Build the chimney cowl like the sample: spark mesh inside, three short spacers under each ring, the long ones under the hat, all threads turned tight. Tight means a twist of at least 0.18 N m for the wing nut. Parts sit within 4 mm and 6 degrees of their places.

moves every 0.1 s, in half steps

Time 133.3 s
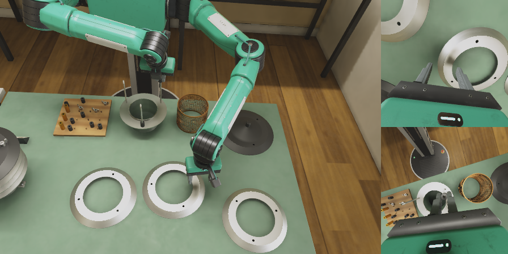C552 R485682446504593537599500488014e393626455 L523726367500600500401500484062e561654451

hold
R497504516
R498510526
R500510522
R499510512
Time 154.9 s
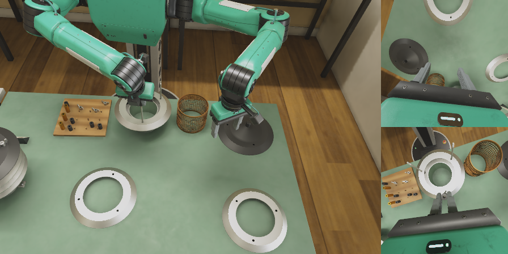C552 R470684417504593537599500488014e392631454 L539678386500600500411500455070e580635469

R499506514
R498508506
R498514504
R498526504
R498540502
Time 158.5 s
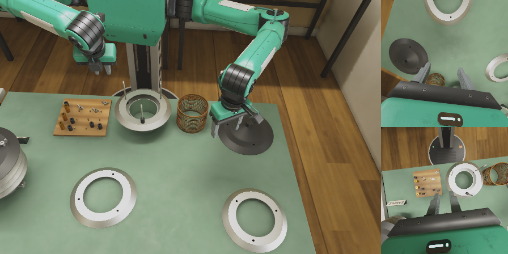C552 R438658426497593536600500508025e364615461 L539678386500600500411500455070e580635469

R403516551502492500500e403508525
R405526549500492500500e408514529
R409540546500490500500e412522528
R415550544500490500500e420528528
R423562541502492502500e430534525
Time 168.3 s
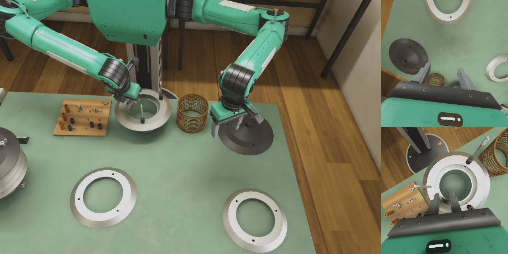C552 R455703435514593534593500464026e367634454 L539678386500600500411500455070e580635469

R402530481500546500500e405502523
R404530481500546500500e410506526
R404530481500544500500
R406528480500544500500
R411528482500542500500
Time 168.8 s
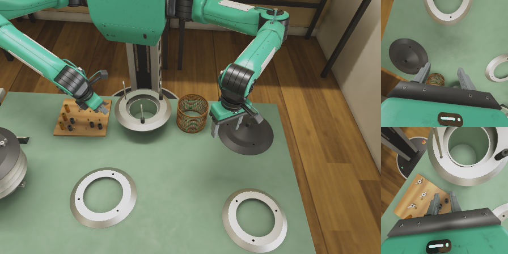C552 R429712429527593525569499428026e340635463 L539678386500600500411500455070e580635469

R423526483500536500500e442510530
R443526488500526500500e459508523
R465530492500516500500
R482536499500508502500
R492530501
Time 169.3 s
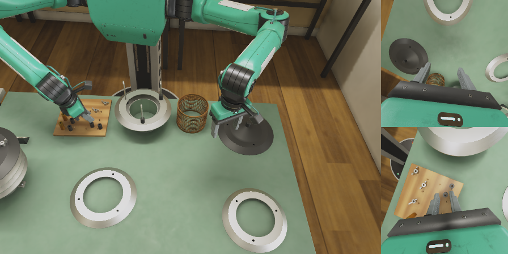C552 R418721426531593520554500416026e329638468 L539678386500600500411500455070e580635469

R496514502
hold
hold
hold
R500512502
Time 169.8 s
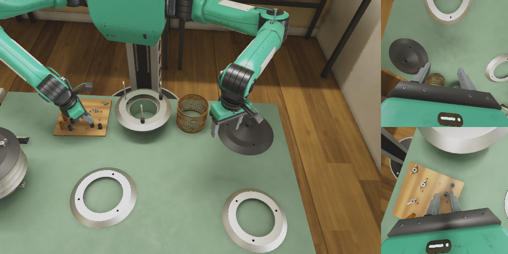C552 R417722426531593520555500416026e329639468 L539678386500600500411500455070e580635469

R500526502
R498530502
R498526500
R498524502
R498520502
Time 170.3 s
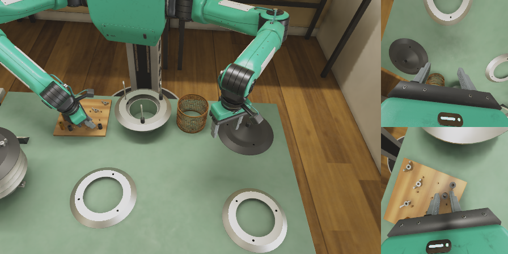C552 R417730426531593520555500416026e330643467 L539678386500600500411500455070e580635469

R498512502
hold
hold
R500498502500500498475
hold
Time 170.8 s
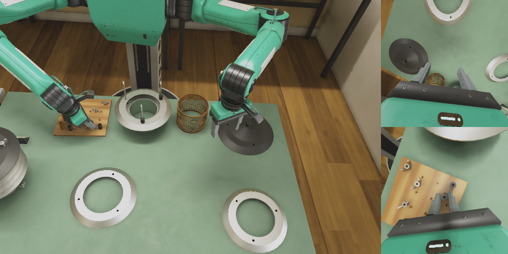C552 R417731426532593520555500416015e330645467 L539678386500600500411500455070e580635469

R498498502
hold
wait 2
R498478502e504486500
R500456502
R511432507
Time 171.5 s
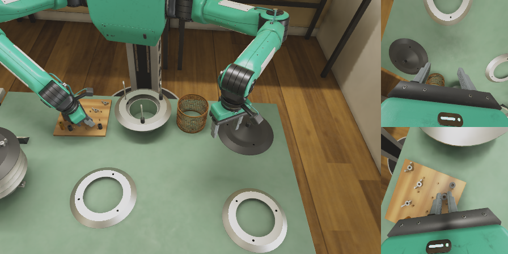C552 R417726426532593520555499416015e330642467 L539678386500600500411500455070e580635469

R521418517
R538412527e518452501
R551418535
R557422538
R559420538
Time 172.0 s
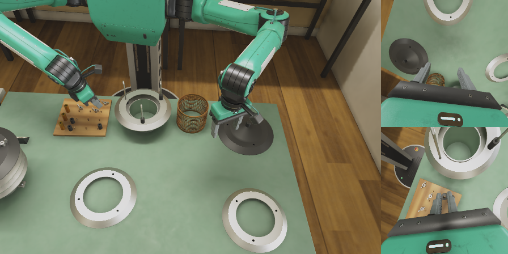C552 R429705433532593520555500416015e334629468 L539678386500600500411500455070e580635469

R557420536
R557422536500498500500e538454497
R555426536e540454499
R551430535e536462499
R536458526e524480498
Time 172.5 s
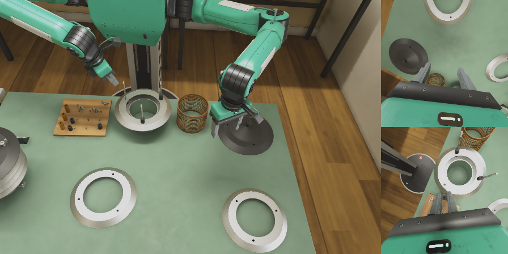C552 R445684443531593520555500417015e343616469 L539678386500600500411500455070e580635469

R521484517
R507498508
hold
hold
hold
hold
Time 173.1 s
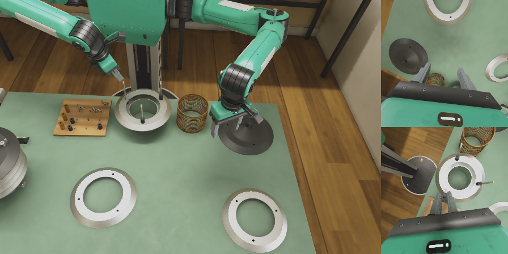C552 R448682444531593520555500417015e345615468 L539678386500600500411500455070e580635469

hold
hold
R509506507
R515512513498500500500
R513514513
R507510510
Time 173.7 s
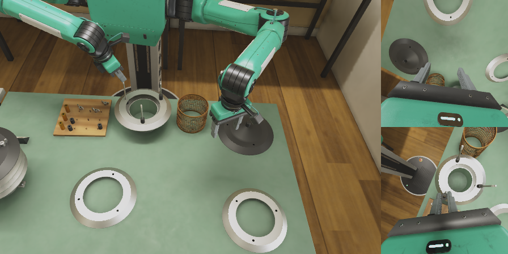C552 R450685446531593520555499417015e347615467 L539678386500600500411500455070e580635469

R500510504
R498514502
R498526502
R498540502
R498558502e507524485
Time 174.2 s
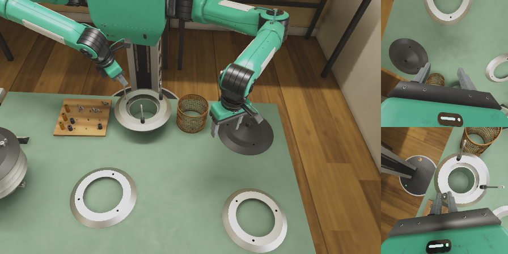C552 R451690446531593520555499417015e347618466 L539678386500600500411500455070e580635469

R498572502e509528483
R498570502
R498560504
R498542502
R498524502
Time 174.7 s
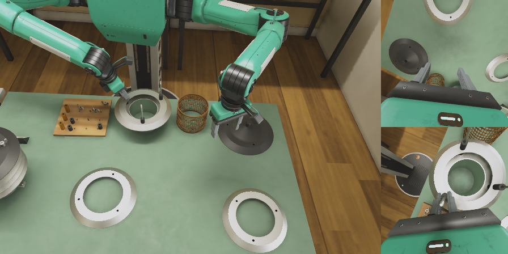C552 R450709446531593520555499417015e349625462 L539678386500600500411500455070e580635469

R498510502
hold
hold
R498500502500500500510
hold
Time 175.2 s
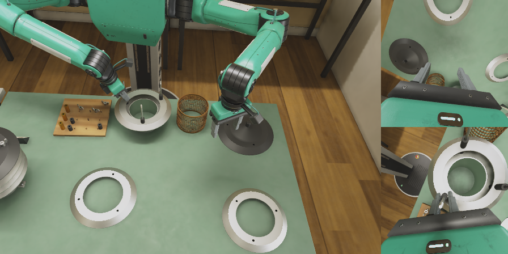C552 R450710446531593520555499417025e349626461 L539678386500600500411500455070e580635469

hold
hold
R492490499 L490496501500500500492
R479478489 L478498496500502500500
R460478475 L457508489500504500500
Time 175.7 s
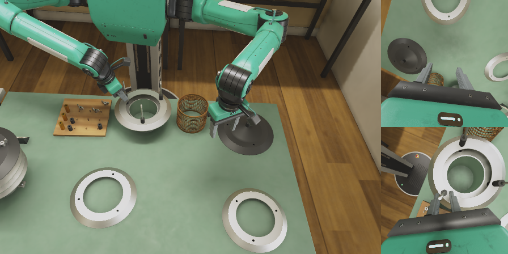C552 R449708445531593520555499417025e348626462 L537678385500600500411500455062e578635468

R443488458 L434528481500506500500
R432506443e461522511 L418542474500506500500
R429528437e468534504 L414546472500506500500
R434542442502500500500e476540500 L414546472498506500500
R442548448 L416546474498506500500
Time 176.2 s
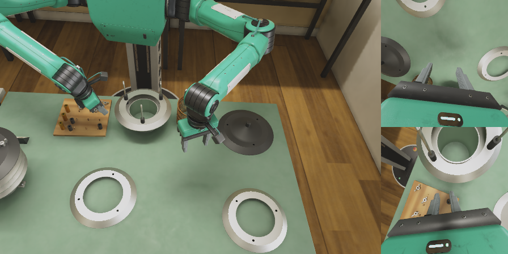C552 R430714428532593521555500417025e338632465 L513691377500600500408500461062e566637457

R455546461 L414546474500508500500
R477542484 L414546474500508500500e429516455
R494532498 L414548474498506500500
R500514502 L416546474498506502500
L416548474500508502500
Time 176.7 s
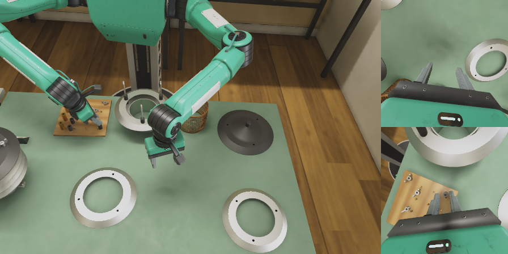C552 R426722424532593521555500417025e336639464 L490704369500600501406500467062e548642445

L416546474500506500500
L414546474498506500500
L414546474498508500500
L420548476498506500500
L428550479498506500500
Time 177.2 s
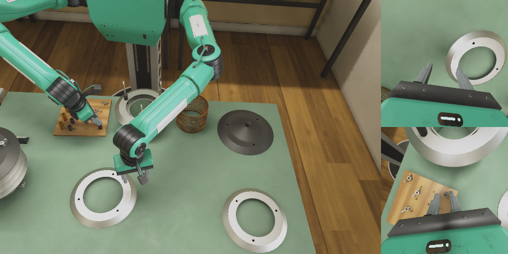C552 R425722424531593521555500417025e336639464 L467718361500600500404500473062e524651437

L451548485
L477544494
L496528500
L500510502
L500500504
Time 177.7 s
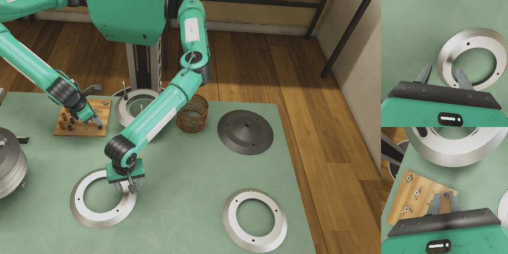C552 R426722424531593521555500417025e336639464 L462727359500600500403500474062e515658436

hold
hold
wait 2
R502498502 L502496504
hold
hold
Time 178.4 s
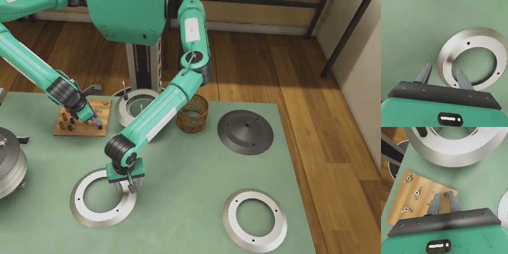C552 R426722424532593521555500417025e336639464 L462727360500600500403500474062e516657436

L502498502
hold
L500500502
L500512502
L502524502
L502532504
L500532504500500502500
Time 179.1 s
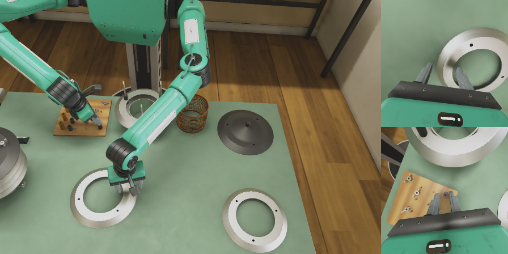C552 R426722424532593521555500417025e336639464 L463732359500600500403500474062e515660436

L500526502
L500516502500500500500
L500508504
hold
L500500504
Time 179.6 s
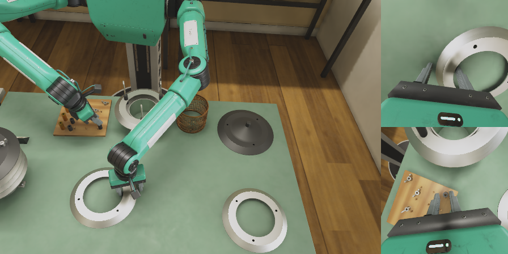C552 R426722424532593521555500417025e336639464 L463736359499600500403499474061e514663436

L500500504500500500460
L500500504500500500460
L500500502500500500460
L500500502500500500490
L500500502500500500490
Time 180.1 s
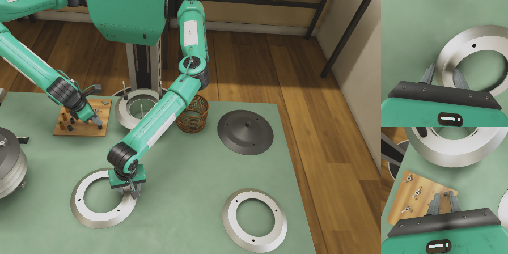C552 R426722424532593521555500417025e336639464 L463736359500600500403500474047e514663436

L500500502500500500490
hold
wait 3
L500478502
L500454502
L500428502
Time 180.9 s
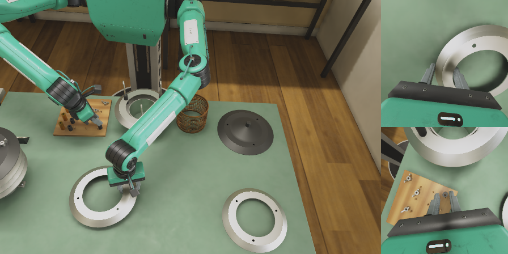C552 R426722424532593521555500417025e336639464 L463732359500600500403500474047e514660436

L500416504
L500410504500502502500e496454500
L500410502500504502500
L500400500500506502500
L502390502500508502500
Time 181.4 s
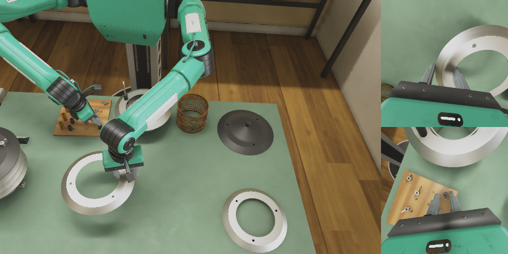C552 R426722424532593521555500417025e336639464 L463708359500600501403500477047e516647437

L500384502500510502500
L500386502498510500500
L498384502498510500500
L500384504500510500500
L500382504500508502500
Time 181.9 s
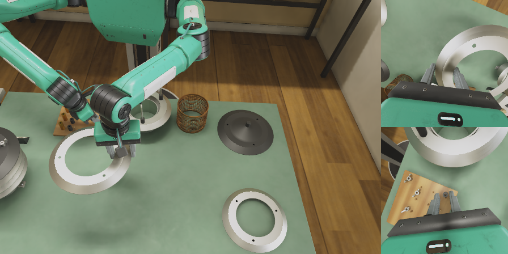C552 R426722424532593521555500417025e336639464 L463677359500600500401500487047e511633439

L500388504500508502500
L500400504500508500500
L500418504500506500500
L500426504500506500500
L503434510498506500500e397490521
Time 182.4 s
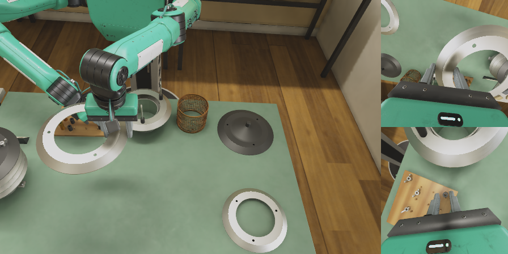C552 R426722424531593521555500417025e336639464 L463649359500600501400500495047e492624443

R500498502 L501462516498504500500e449496512
L505490512
hold
hold
hold
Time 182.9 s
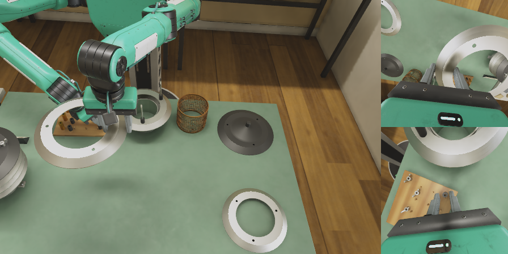C552 R426722424532593521555500417025e336639464 L463647359500600500400500496047e485623445

hold
L503498510500500504500
hold
hold
hold
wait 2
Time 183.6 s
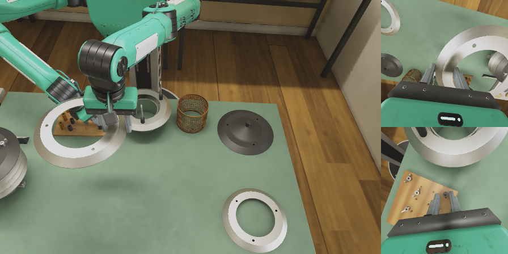C552 R426722424532593521555500417025e336639464 L463647359499600501400499496047e485623445

hold
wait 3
L503492518e562486492
L504486530498502502500e609472488
L511484539e598474497
L510480557500504504500e591474506
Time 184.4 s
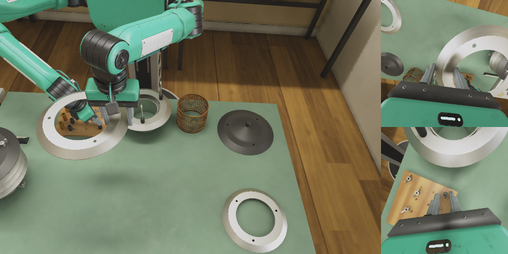C552 R426722424531593521555500417025e336639464 L464644365500600500400500497047e503618444

L507474576500506502500e595474511
L508474592500506502500
L509478602500506502500
L511482605500506502500
L509488606502506504500
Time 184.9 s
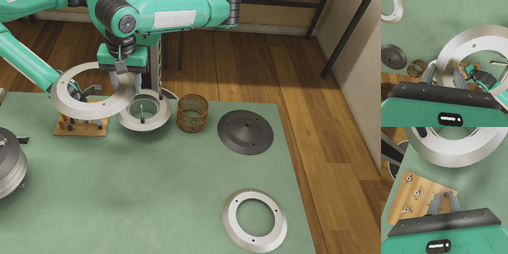C552 R426722424532593521555500417025e336639464 L466640391500600499400500503047e531611450

L509494606502508504500e568492525
L510496608500508502500
L510504608500508502500
L509518604502508502500
L508542588502508502500e545514515
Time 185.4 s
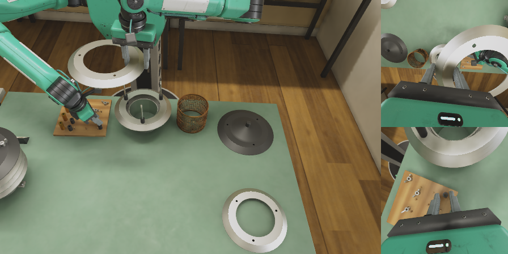C552 R426722424532593521555500417025e336639464 L469643418500600499401500511047e550611458

L507568566502510502500
L503588542500510502500
L499596518500508502500
L498596506502506502500e509540485
L498594504502506502500
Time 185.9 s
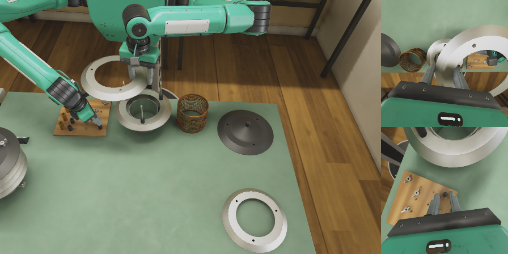C552 R426722424532593521555500417025e337639464 L470669425500600500402500518047e557620457

L498574504500506502500
L498554504
L498528502
hold
L502500502500500498463
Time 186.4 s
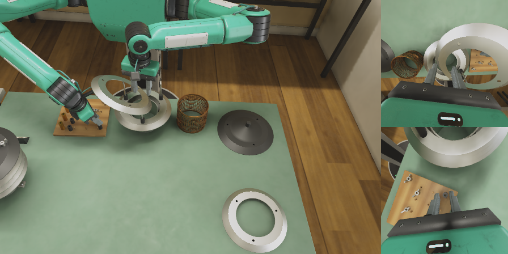C552 R426722424531593521555500417025e337639464 L470680426499600500402499520033e559626455

hold
hold
hold
hold
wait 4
R490494501500508500500 L494496502499486508540
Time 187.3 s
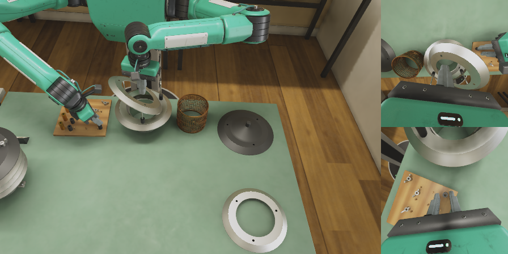C552 R426722424532593520555500416025e337639464 L470680426499600500402499519000e558626455

R478492500500516500500 L486496503499474518540
R458492497500530500500 L484494505499470520540
R437494494500544500500 L484494505499468520530
R421494491500554500500 L484494503499468520500
R415494490500560500500e442476552 L484494501497470520500
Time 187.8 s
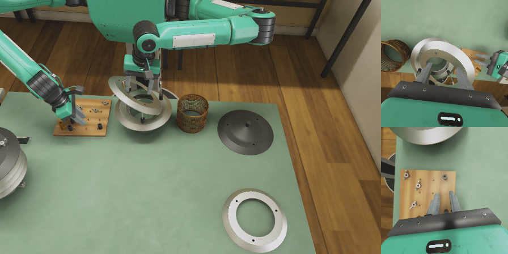C552 R412721423537593509525500403025e324636473 L466679426483598497402482493062e564629458

R423494491500554502500 L486492501497470520500
R439496494500544502500 L486492503499470520500
R462506497500528500500 L488494503499470520500e517504513
R480512497500514500500 L488494501499470520500
R492508501500506500500 L486492501499468520500
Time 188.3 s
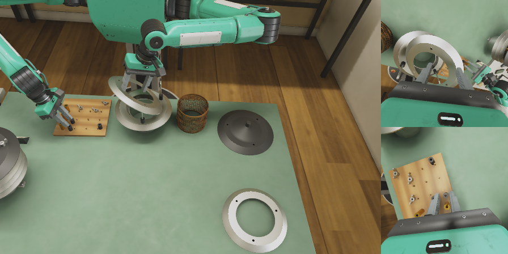C552 R398722420538593496489500401025e315632482 L462677426465593488415463463062e569630461

L488492501499470520500
L488492501497470520500
L488492501497470520500
L488492501499470520500
L488492501499470520500e511498509
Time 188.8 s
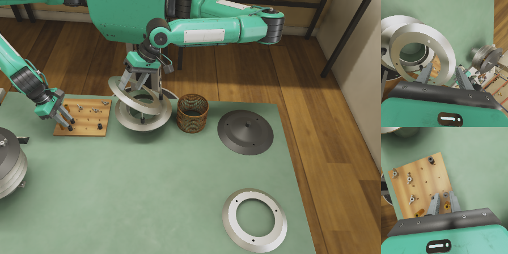C552 R398722421538593495489500401025e315632482 L459675425454585475438448441062e573632464

L488492501497468520500
L490492501497470520500
L494494500499482512500
hold
L498498502500500500500
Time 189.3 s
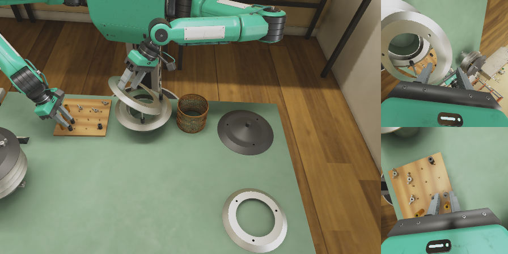C552 R398722420538593496489500401025e315632482 L457674425450579465455442432062e575632466

hold
hold
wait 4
L494514494
L487528489500500502500
L483530487
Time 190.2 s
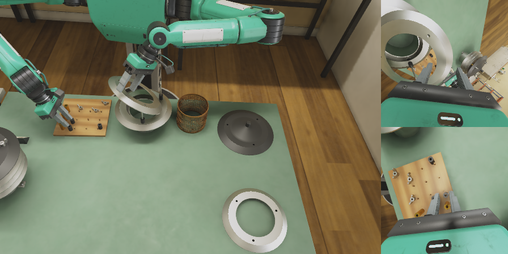C552 R398722421538593495489500401025e315632482 L455678424449579466455442432062e574633464

L483528489
R500498502 L485522493
L488518495
L494508496
L498500500
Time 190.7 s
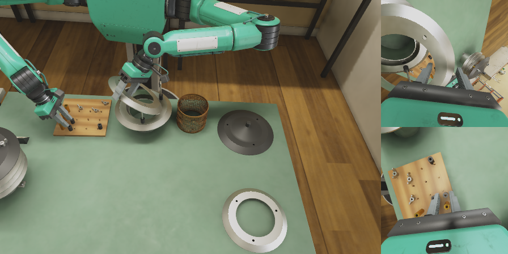C552 R398722420538593496489500401025e315632482 L452684421449579466455442432062e571635460

hold
L500498504500500500460
L500498502500500500460
L500498502500500500460
L500498502500500500490
L500498502500500500490
L500498502500500500490
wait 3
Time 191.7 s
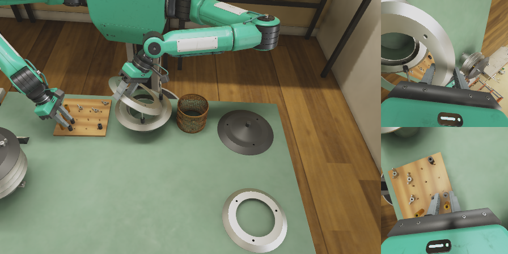C552 R398722420538593496489500401025e315632482 L452683421449579466456442432047e571636460

hold
L496484500
L494470498
L490460499502502496500e479472493
L486456497505504490500
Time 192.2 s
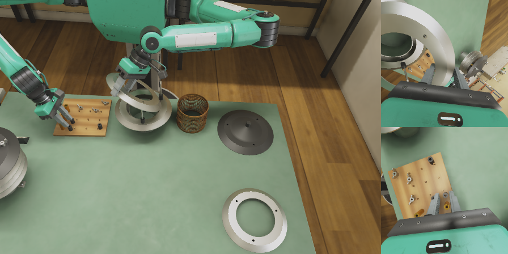C552 R398722420538593495489500401025e315632482 L450677420450580467454443432047e569632460

L480452495509508483500
L474448494509510479500
L474452496508512477500
L480464501510512477500
L488484507510512477500
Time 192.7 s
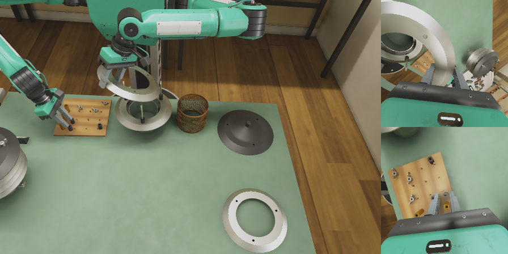C552 R397722420538593496489500401025e315632482 L444666419464591479437460434047e555622454

L499506512510512475500
L509526515512512475500
L513536517512514475500
L513540519512514475500
L514540521510512475500e465498486
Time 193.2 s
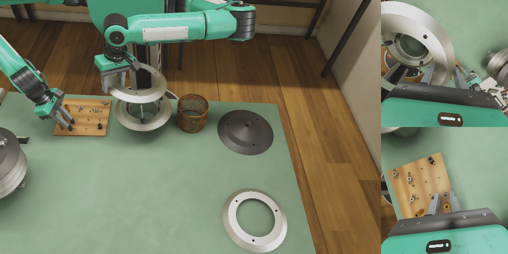C552 R398722420538593496489500401025e315632482 L446675423485599493422484440047e545621450

L514538521510512475500
L513534517510512477500
L509530513509508483500
L507522508505504490500
L504510506
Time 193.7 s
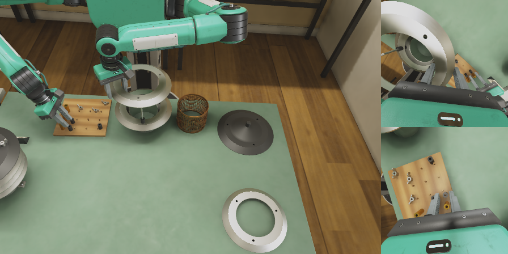C552 R397722420538593496489500401025e315632482 L448684426499600500416499446047e539622447

L502500504
hold
hold
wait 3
L506510502500496498500
L508524499500492500500
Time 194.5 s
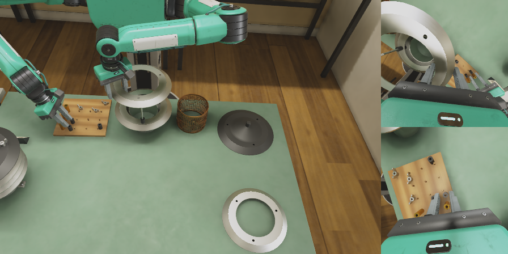C552 R397722420538593496489500401025e315632482 L448684426500600500416500445047e539622447

L508528499502494500500
L504526502502496500500
L502520502
L502512502
L500510504
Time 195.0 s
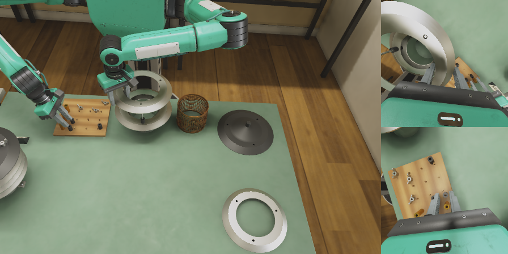C552 R397722420538593496489500401025e315632482 L449692425499600500419499442047e540626446

L500510504
hold
L502500502
hold
hold
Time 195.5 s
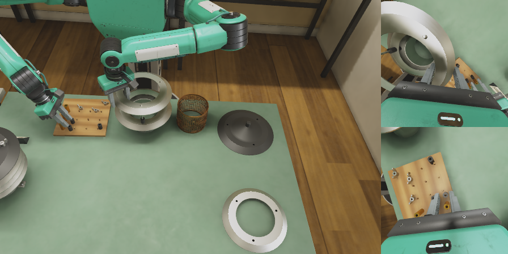C552 R398722420538593496489500401025e315632482 L449694425499600500419499442047e540627446

R500508502 L500510504e496502498
R500518502 L500528504e494510494
R500522500500500502500 L502542502e493522490
R500520500 L502550500e495524490
R502518502 L502548502
